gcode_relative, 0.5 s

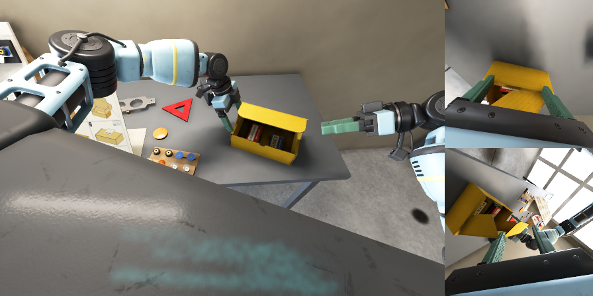R 499 -121 217, -14 88 -46, -81 17 56, 55. L 571 148 82, 0 -39 -92, 100 -2 0, 99. Base. Head 21 56. Camera 111 25 585, 52 20 -83, 35 -94 0

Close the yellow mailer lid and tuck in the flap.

T1 G91 G1 X14.6 Y38.8 Z15.7 A-27.7 B-7.2 C15.5 S63.1
